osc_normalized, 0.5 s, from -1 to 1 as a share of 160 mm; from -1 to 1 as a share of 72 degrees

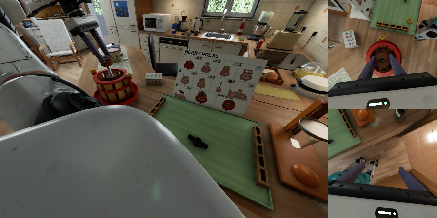R 330 -280 347, 0 0 -100, 0 -100 0, 128. L 176 703 265, 26 -21 -94, -63 -77 0, 52. Base. Head 58 44. Camera 114 69 471, 38 61 -69, 85 -53 0

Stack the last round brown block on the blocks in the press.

[0.000, 0.000, 0.000, 0.000, 0.000, 0.000, -1.00, 0.002, 0.007, -0.342, 0.000, 0.000, 0.000, 0.35, 0.000, 0.000, 0.000, 0.000, 0.000]
